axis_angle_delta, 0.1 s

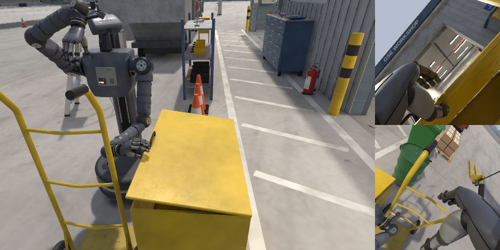R 484 75 1168, 0 0 -100, 100 0 0, 96, tips 15 -12 123, 21 106 124, 4 106 125, -13 107 122, -28 104 102. L 534 316 719, -1 94 -34, -27 -33 -91, 50, tips 15 -15 124, 21 -79 126, 4 -80 125, -12 -80 122, -28 -82 109. Camera 1454 613 1397, -87 -8 -48, -8 100 -2

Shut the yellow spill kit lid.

right position: -0.1 0.0 0.0; rotation: 0.90 -0.32 0.29 0.1
left position: 0.0 -1.2 -2.7; rotation: -0.08 1.00 0.00 1.0; gripper: 3.4; thumb: -0.2 -0.9 -0.2; index: 0.0 0.0 0.0; middle: 0.0 0.0 -0.1; ring: 0.0 0.0 0.0; little: 0.0 0.0 0.1
